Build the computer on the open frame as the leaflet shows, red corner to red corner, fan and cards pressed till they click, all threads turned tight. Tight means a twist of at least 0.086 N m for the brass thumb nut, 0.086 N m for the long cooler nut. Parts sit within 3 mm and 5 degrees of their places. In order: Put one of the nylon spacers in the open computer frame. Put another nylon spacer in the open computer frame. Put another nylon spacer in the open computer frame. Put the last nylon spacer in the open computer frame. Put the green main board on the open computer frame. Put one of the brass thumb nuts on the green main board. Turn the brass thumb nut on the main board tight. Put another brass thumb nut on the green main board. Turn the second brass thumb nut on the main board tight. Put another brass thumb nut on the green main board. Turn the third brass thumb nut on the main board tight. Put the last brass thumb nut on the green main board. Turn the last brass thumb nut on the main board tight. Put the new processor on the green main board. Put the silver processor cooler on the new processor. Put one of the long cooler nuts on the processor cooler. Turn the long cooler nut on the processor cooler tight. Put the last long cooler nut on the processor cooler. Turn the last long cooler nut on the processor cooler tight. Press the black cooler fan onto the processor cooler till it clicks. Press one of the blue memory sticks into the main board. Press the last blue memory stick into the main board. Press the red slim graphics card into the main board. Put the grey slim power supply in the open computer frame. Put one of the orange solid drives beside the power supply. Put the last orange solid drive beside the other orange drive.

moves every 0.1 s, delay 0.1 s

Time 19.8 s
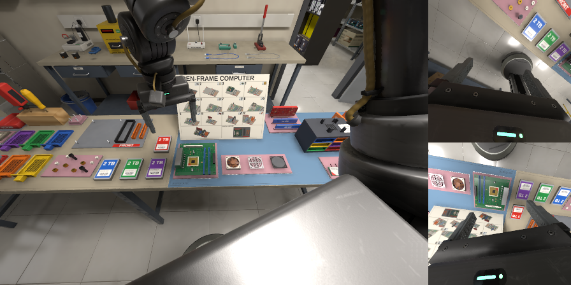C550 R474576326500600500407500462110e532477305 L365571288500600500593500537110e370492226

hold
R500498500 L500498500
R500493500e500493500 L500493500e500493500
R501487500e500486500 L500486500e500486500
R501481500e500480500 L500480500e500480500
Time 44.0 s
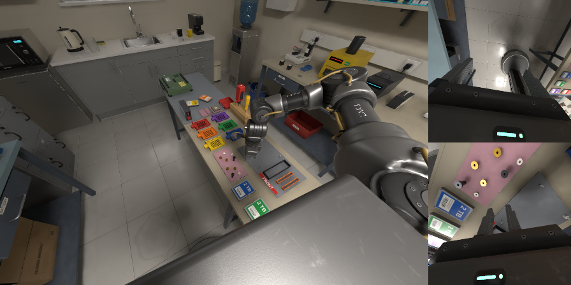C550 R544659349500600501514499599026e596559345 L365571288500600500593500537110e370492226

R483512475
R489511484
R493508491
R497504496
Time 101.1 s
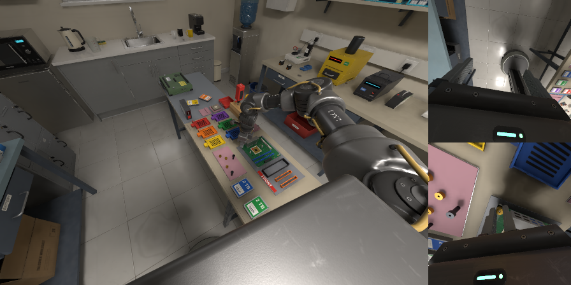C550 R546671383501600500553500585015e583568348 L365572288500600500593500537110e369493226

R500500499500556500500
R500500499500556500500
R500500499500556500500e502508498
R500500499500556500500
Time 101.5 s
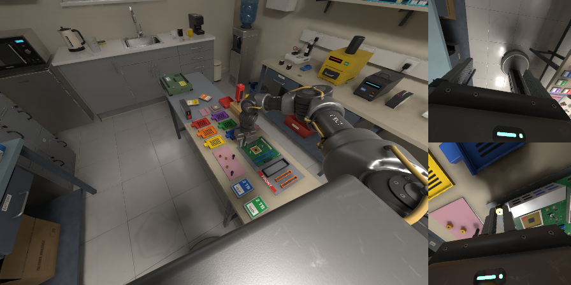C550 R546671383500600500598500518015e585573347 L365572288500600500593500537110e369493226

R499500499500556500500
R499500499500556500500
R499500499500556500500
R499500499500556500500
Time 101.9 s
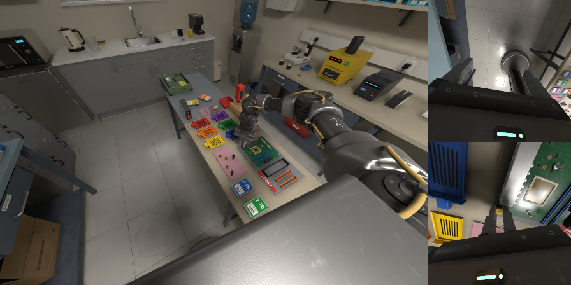C550 R546671383500600500579500439015e586577346 L365572288500600500593500537110e369493226

R499500499500556500500
R499500499500556500500e501506498
R499500499500556500500e501501499
R499500500500556500500
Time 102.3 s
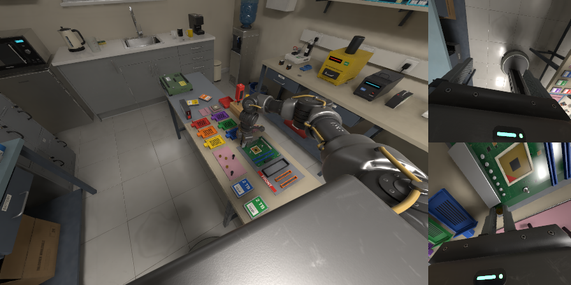C550 R546671383500600500509500400015e587580345 L365572288500600500593500537110e369493226

R499500500500557500500e501499499
R499500500501557500500
R499500500501556500500e501498500
R499500500500556500500
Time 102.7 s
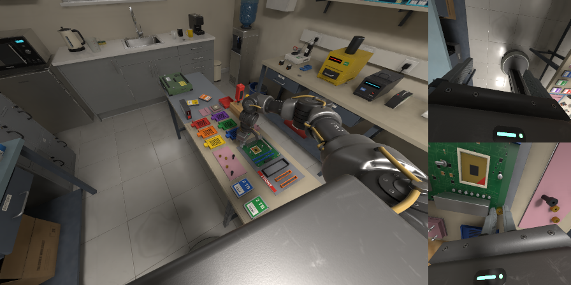C550 R546671383500600500432500427015e587581345 L365572288500600500593500537110e369493226

R499500500500557501500e502497500
R499500500500556501500
R499499500500555500500
R500499500500553500500e501505498
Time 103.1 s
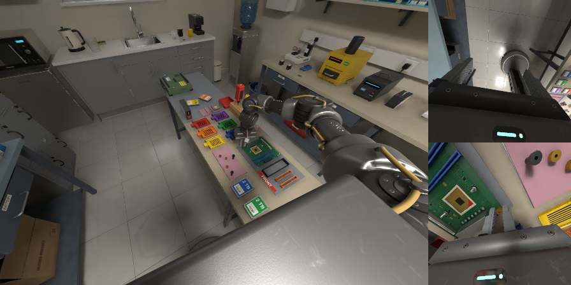C550 R546671383500600500400500500015e587581345 L365572288500600500593500537110e369493226

R500499500500533500500
R500499500500513500500
hold
hold
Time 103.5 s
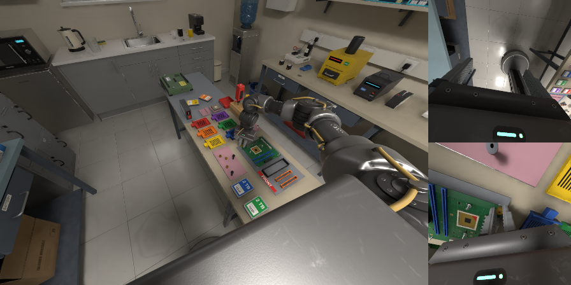C550 R546671383500600500413500549015e587582344 L365572288500600500593500537110e369493226

hold
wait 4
R499498500500477500510
R499498500500454500505
R499497500500445501500
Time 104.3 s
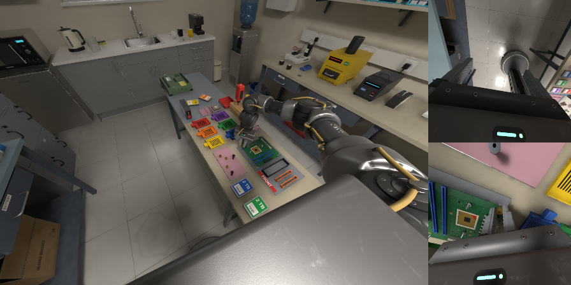C550 R546671383500600500407500537015e587582344 L365572288500600500593500537110e369493226

R500497499500445500500
R500498499500444500500e500488503
R500498500500443500500
R500498500500444500500
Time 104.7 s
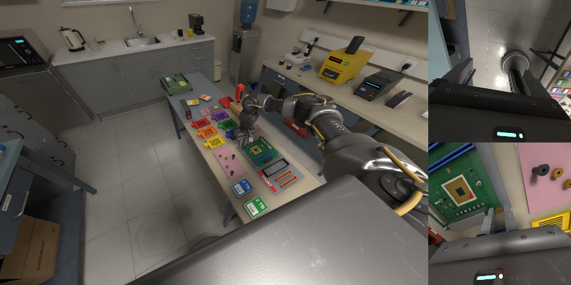C550 R546670383500600500410500457020e587578346 L365572288500600500593500537110e369493226

R499498499500445500500
R499498499500445500500
R499499499500443500500e496488504
R500500500500444500500
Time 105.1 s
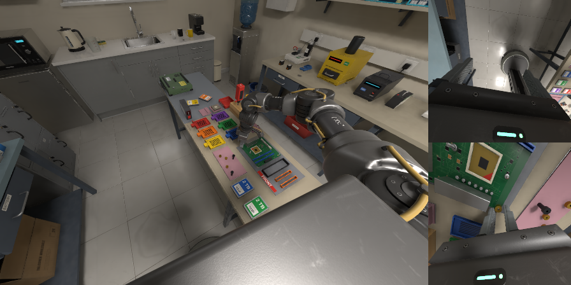C550 R545670383500600500470500404020e586574347 L365572288500600500593500537110e369493226

R500500500500444500500
R500500500500444500500
R500500500500444500500
R500500500500443500500e495487503
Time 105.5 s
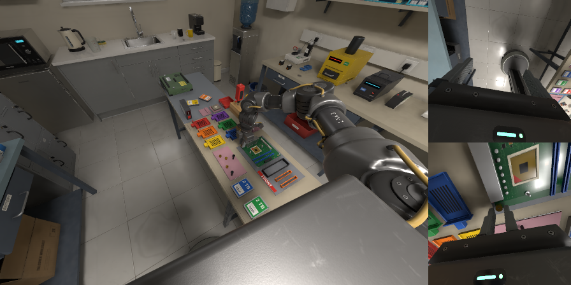C550 R545670383500600500550500413020e585570348 L365572288500600500593500537110e369493226

R500499500500444500500
R500499500500445500500
R500500499500445500500
R500500500500443500500
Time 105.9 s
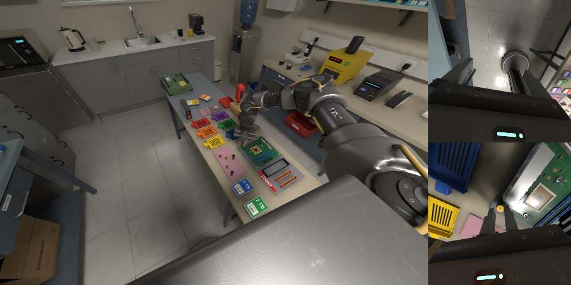C550 R545670383500600500598500479020e583565349 L365572288500600500593500537110e369493226

R501500501500444500500
R501500501500444500500e497494501
R501501500500445500500e500499500
R501502500500445500500e501503500
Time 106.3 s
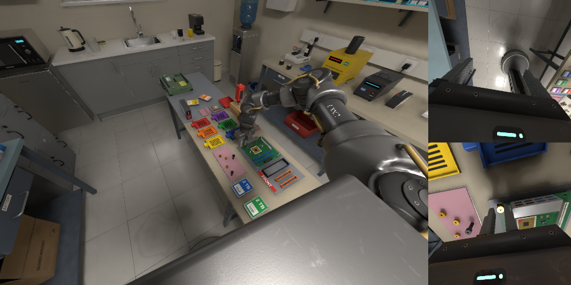C550 R546670383500600500581499559020e581561350 L365572288500600500593500537110e369493226

R501502500500443500500e501503500
R500502500500444500500e500502500
R500502500500445500500e500502500
R500502500499444500500e500503499
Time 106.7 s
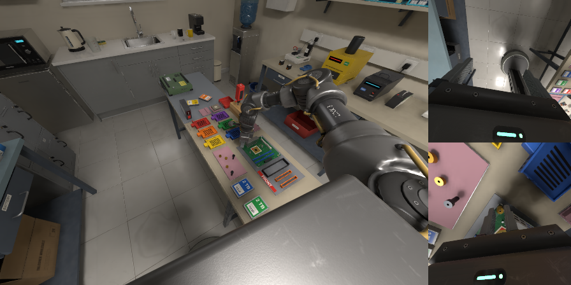C550 R546670383500600501512499599020e581562350 L365572288500600500593500537110e369493226

R501501500499452500490
R501501500500490500500
R500500500500531500500
R500500500500552500500
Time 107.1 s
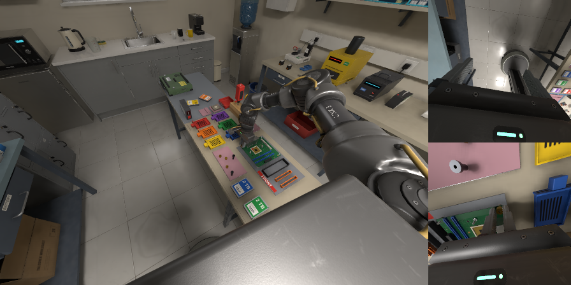C550 R546671383500600500458500591015e581563350 L365572288500600500593500537110e369493226

R500500500500557500500
R500500500500556500494
R500500500500556500504
R500500499500556500500
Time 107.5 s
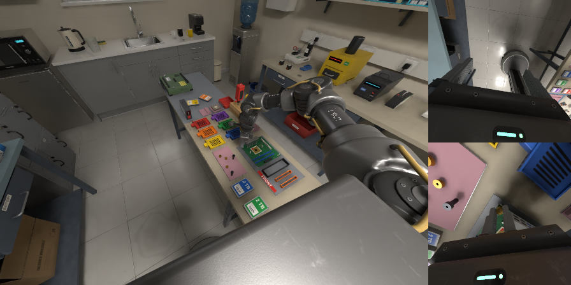C550 R546671383500600500536500593014e583568349 L365572288500600500593500537110e369493226

R500500499500556500500
R500500499500555500500e503507498
R500500499500556500500
R500500499500557500500
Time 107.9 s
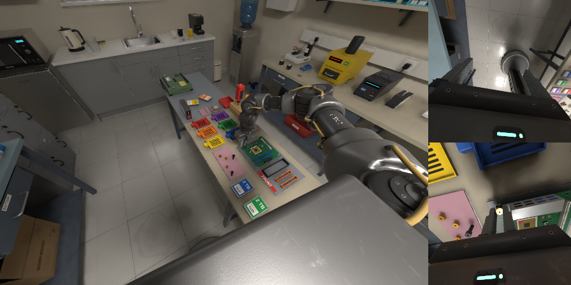C550 R546671383500600500593500537014e585572347 L365572288500600500593500537110e369493226

R500500499500556500500
R500500499500555500500
R499500499500556500500
R499500499500557500500
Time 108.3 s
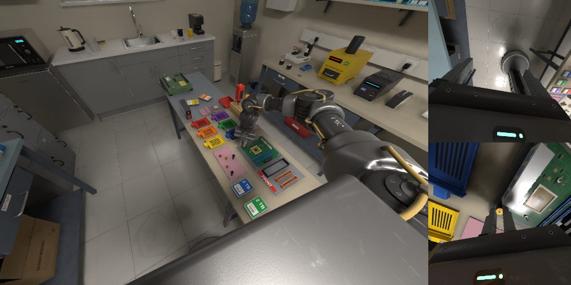C550 R546671383500600500590500456014e586576346 L365572288500600500593500537110e369493226

R499500499500556500500
R499500499500555500500
R499500499500554501500e500505499
R499499499500541501500
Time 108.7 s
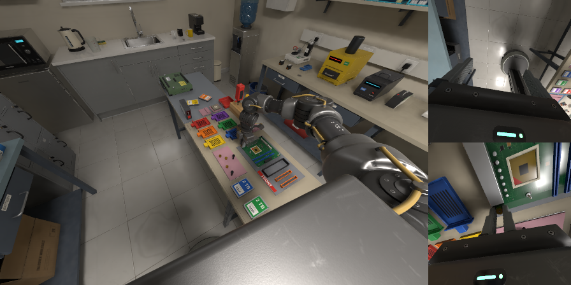C550 R546671383501600500528500404014e587580345 L365572288500600500593500537110e369493226

R499499499500526500500e500496501
R500499499500519500500
R500499499500518500500
R500499499500519500500
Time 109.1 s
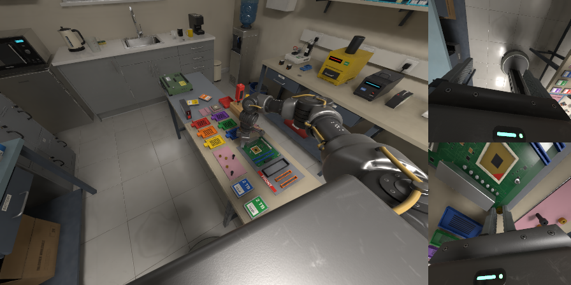C550 R546671383500600500481500402014e587580345 L365572288500600500593500537110e369493226

R500499499500521500500
R500499499500533500500e499498501
R500499499500547500500
R500499499500555500500e500498500
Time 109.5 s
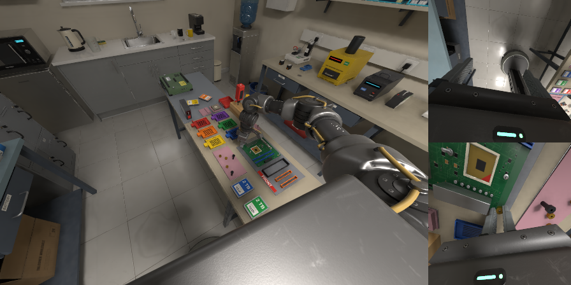C550 R546671383500600500446500416014e587580345 L365572288500600500593500537110e369493226

R500499499500557501500
R500499499500557501500e501497501
R500499499500556500500
R500499499500556500500
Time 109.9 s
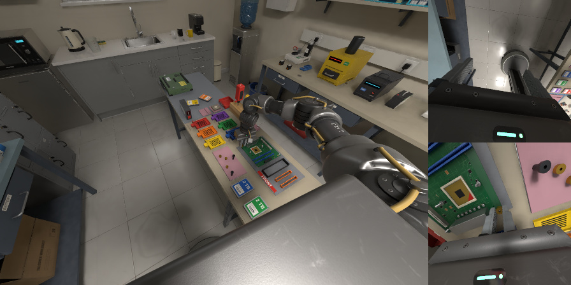C550 R546671383500600500402500482014e587581344 L365572288500600500593500537110e369493226

R500499499500552500500
R500499499500533500500
R500499499500512501500
hold
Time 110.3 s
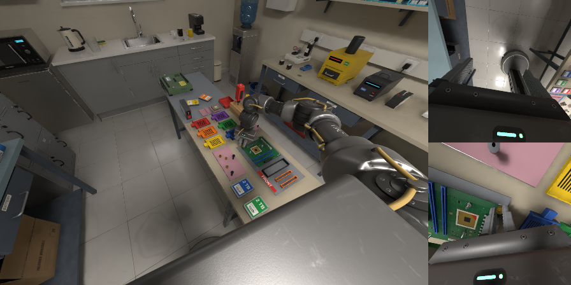C550 R546671383500600500413500549014e587583344 L365572288500600500593500537110e369493226

hold
R499499499500477500510e499493503
R499498499500453500505
R499498499499443500500
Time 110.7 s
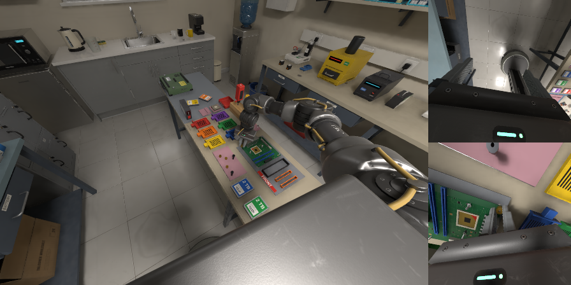C550 R546671383500600501408500540014e587582344 L365572288500600500593500537110e369493226

R499497500500444500500
R499498500500445500500
R500498500500444500500
R500498500500444500500e498487504
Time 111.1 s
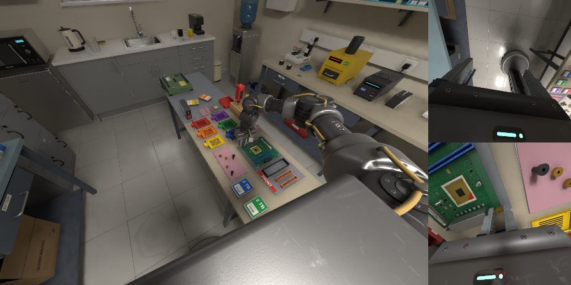C550 R546670383500600500409500459019e587578345 L365572288500600500593500537110e369493226

R500498500500443500500
R499498499500443500500
R499499499500443500500
R500500500500444500500
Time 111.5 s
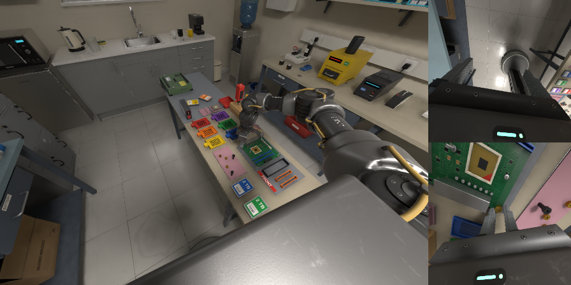C550 R545670383500600500469500405019e586574347 L365572288500600500593500537110e369493226

R500500500500444500500
R500500500500445500500e496488503
R499500500500444500500
R499499500500444500500
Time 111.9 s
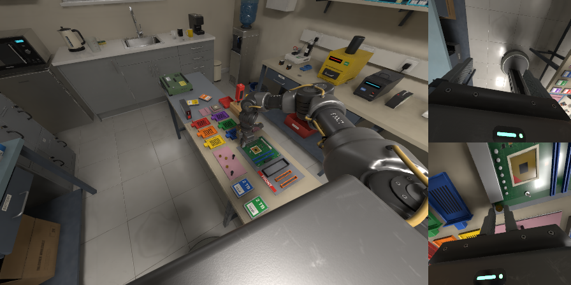C550 R545670382500600499550499413019e585570348 L365572288500600500593500537110e369493226

R500499500500444500500
R501500500500444500500
R501500500500444501500e495487503
R500500500500444501500
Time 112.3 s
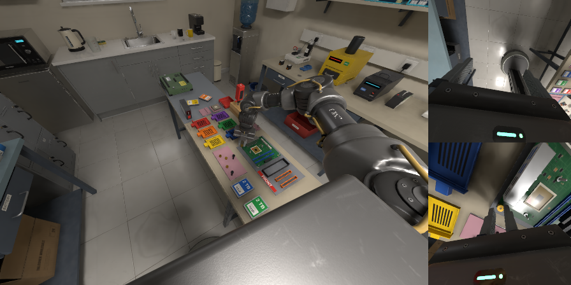C550 R545670383501600500598499478019e583566349 L365572288500600500593500537110e370493226

R500500500500444500500
R501500500500445500500e497495501
R501500501500444500500e500500500
R501502500500444500500e502504499
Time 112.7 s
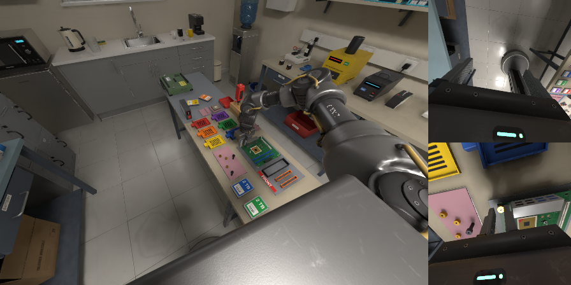C550 R545670383500600500582500558019e581561350 L365572288500600500593500537110e369493226

R501502500500444500500e501502499
R501502500500444500500e501501499
R500502500500444500500
R500502500500444500500e500502500
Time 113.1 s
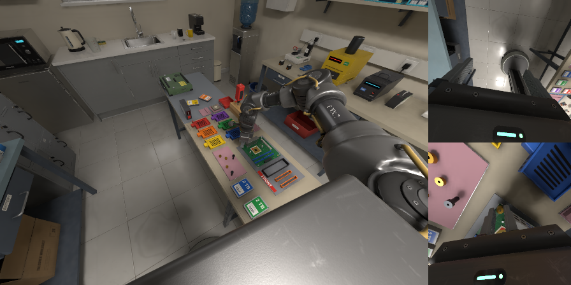C550 R546671383500600500513500599019e581562350 L365572288500600500593500537110e369493226

R500501501500451501491
R501501500500491500500
R501500500500532500500
R501500500500552500500
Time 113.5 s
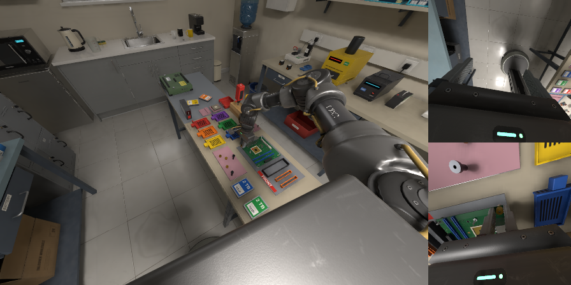C550 R546671383500600500458500591016e581563350 L365572288500600500593500537110e369493226

R501500500500557500500
R501500500500557500500
R501500499500557500495
R501500499500556500500
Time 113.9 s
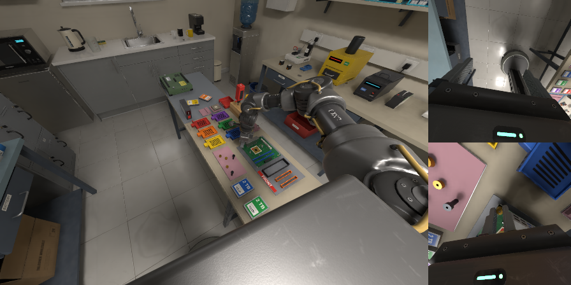C550 R546671383500600500536500593014e584567349 L365572288500600500593500537110e370493226

R500500499500556500500
R500500499500555500500
R500500499500556500500
R500500498500557500500
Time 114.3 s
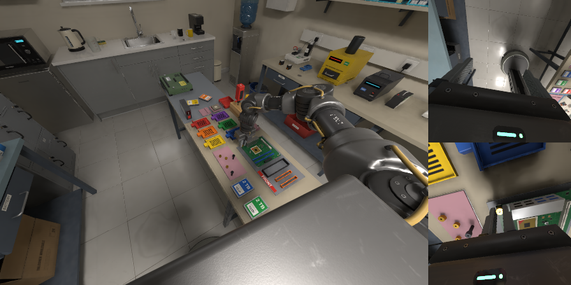C550 R546671383500600500593500537014e585572347 L365572288500600500593500537110e369493226

R500500498500555500500
R500500498500556500500e501507498
R499500498499556500500
R499500498500556500500
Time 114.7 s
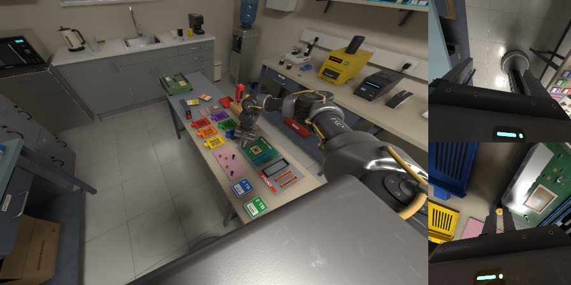C550 R546671383500600500589500455014e586576346 L365572288500600500593500537110e369493226

R499500499500557501500
R499500499500556501500
R499500499500556501500e500506499
R499500499500557500500e500499500
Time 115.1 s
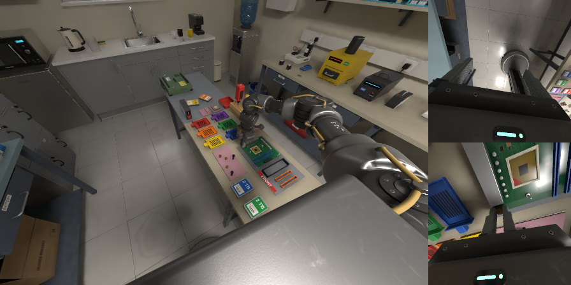C550 R546671383500600500527500404014e587580345 L365572288500600500593500537110e369493226

R499500499500557500500
R499500500500555500500e500500500
R499500500500556501500
R499500500500557501500e501499500
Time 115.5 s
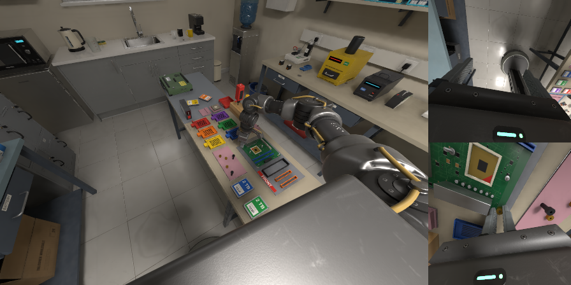C550 R546671383500600500448500415014e587581345 L365572288500600500593500537110e369493226

R499500500500557500500
R499500500500556500500e499498501
R499500501500557500500
R499500501500556500500
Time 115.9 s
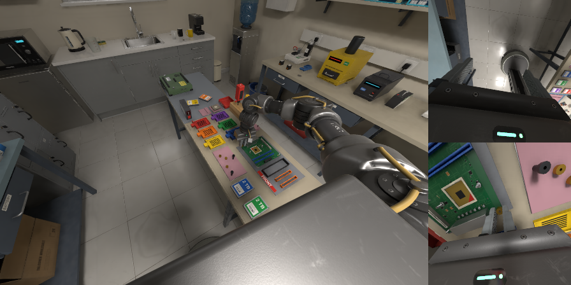C550 R546671383500600500402500482014e587581345 L365572288500600500593500537110e369493226

R500500501500552500500
R500500501501533500500
R500500501501513500500
hold
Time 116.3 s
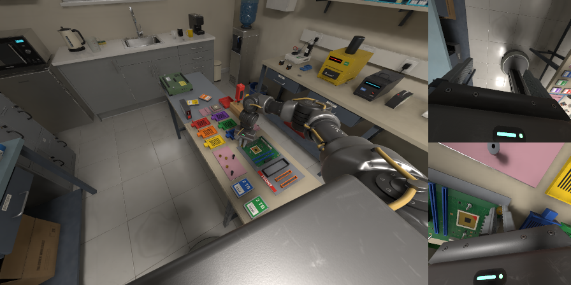C550 R546671383500600500413500549014e587583344 L365572288500600500593500537110e369493226

hold
R500499500500476500510e500494502
R499499500500453500506
R499498500500444500500
